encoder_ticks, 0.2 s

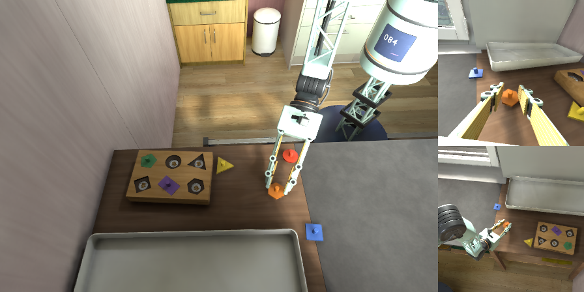R joints 0 67 118 151 61 -3, 898 140 44, 73 42 -54, 50 -87 0, 44. Torso joints 289. Base. Camera 1230 319 775, -31 -47 -83, -80 60 -4
2050,2810,3388,3771,2745,2018,44,289,0,0,2048

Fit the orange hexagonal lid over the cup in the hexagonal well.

2048,2814,3383,3773,2744,2017,44,290,0,0,2048
